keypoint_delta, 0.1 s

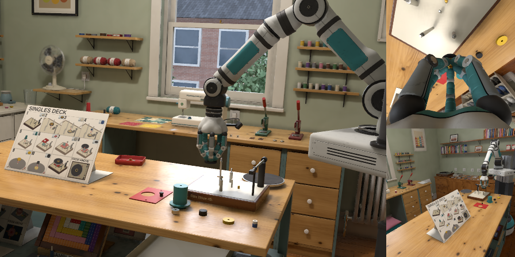R 84 371 1525, -1 100 0, -64 -1 -77, 10, tips 0 -13 146, 12 -4 146, 8 10 146, -8 10 146, -13 -4 146. Base. Camera 538, 1 17 98, 100 -5 0

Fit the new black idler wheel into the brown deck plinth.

R547495526495500493507500508t500504498i493503496m495493495r505493495l507503496 B500500500
